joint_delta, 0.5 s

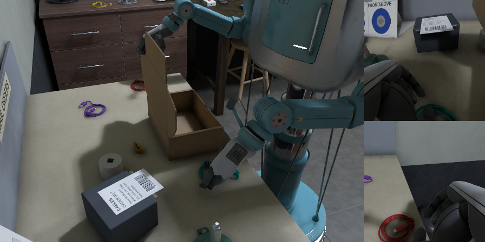R joints -11 5 30 127 14 -72 46, 374 -403 84, 38 34 -86, 54 -84 -9, 10, tips 17 29 106, 17 65 108, 6 43 75. L joints 18 12 -23 89 7 -56 63, 532 137 12, 15 -48 -86, -89 -45 9, 10, tips 17 -29 107, 18 -65 107, 6 -43 74. Torso joints 380. Base. Camera 913 575 577, -47 -67 -57, -82 57 1

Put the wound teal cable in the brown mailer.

R500500500499500500500499t500500500i500500500m500500500 L500499499486503516494501t500500500i500499500m500500501 B500500500
